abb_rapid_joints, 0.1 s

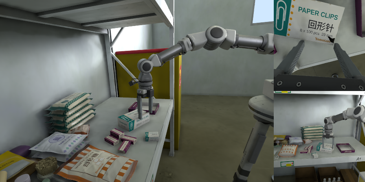R joints -4 73 30 46 -34 66 -129, 677 171 564, 4 -3 -100, -38 -93 1, 76. Torso joints 19. Camera 481 860 876, 31 -91 -26, -95 -31 -6
MoveAbsJ [-4.5,72.9,30.2,45.7,-34.2,65.8,-129.3], vmax, fine, tool0;
g_MoveTo 76.0;
Set_torso [19.3];

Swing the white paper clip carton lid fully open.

MoveAbsJ [-4.7,73.6,30.1,44.4,-34.3,66.2,-129.8], vmax, fine, tool0;
